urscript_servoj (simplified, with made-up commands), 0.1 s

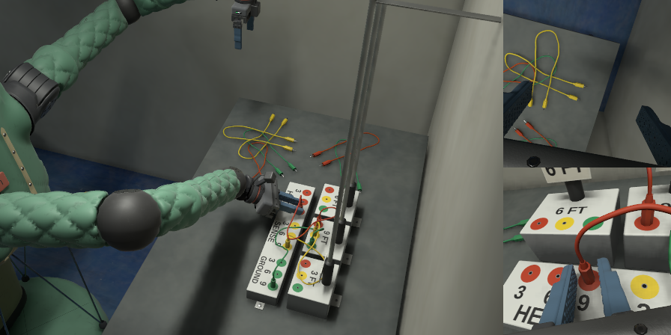R joints 106 -2 -123 95 -153 59 116, 832 293 58, 85 29 -44, 33 -95 0, 23. L joints -32 87 59 105 94 -116 14, 539 720 303, 0 0 -100, 0 100 0, 110. Torso joints 509. Base. Camera 1032 -835 1249, -21 71 -68, 95 30 1
right: servoj([1.8440, -0.0359, -2.1525, 1.6564, -2.6631, 1.0244, 2.0226])
right: rq_move(201)
left: servoj([-0.5554, 1.5180, 1.0223, 1.8359, 1.6456, -2.0271, 0.2428])
left: rq_move(0)
set_torso([0.509])
set_base([0.000, 0.000, 0.0000])

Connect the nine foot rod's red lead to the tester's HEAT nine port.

right: servoj([1.8452, -0.0369, -2.1528, 1.6564, -2.6614, 1.0271, 2.0218])
right: rq_move(197)
set_base([0.000, 0.000, 0.0003])
